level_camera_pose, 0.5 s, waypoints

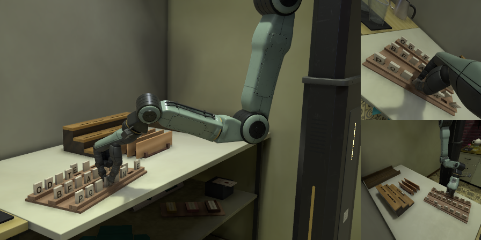R -219 426 1182, -4 100 2, -90 -5 43, 0, tips 20 44 148, 22 67 151, 8 53 86, -14 48 76. Base. Camera 477, 0 20 98, 100 -1 0
R445607546496600502410495543000t500500500i500500500m500500500r500500500 B500500500

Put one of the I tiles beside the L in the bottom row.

R445595549496600502410495543000t501507498i501492498m500500494r500501495
